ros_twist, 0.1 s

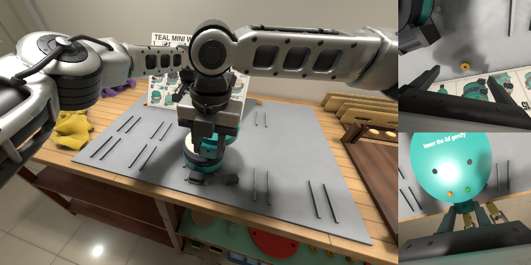R 364 -14 136, -1 -1 -100, -27 -96 1, 41. L 622 6 63, 18 -18 -97, 71 70 0, 110. Base. Head 1 42. Camera 124 2 403, 74 1 -67, 2 -100 0

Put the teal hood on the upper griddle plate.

right_twist: {linear: {x: -0.003, y: 0.078, z: -0.026}, angular: {x: 0.00, y: 0.00, z: 0.00}}
right_gripper: {position: 0.001}
left_twist: {linear: {x: 0.000, y: 0.000, z: 0.000}, angular: {x: 0.00, y: 0.00, z: 0.00}}
left_gripper: {position: 0.110}
cmd_vel: {linear: {x: 0.000, y: 0.000}, angular: {z: 0.00}}
head: {pan: 0.00, tilt: 0.00}
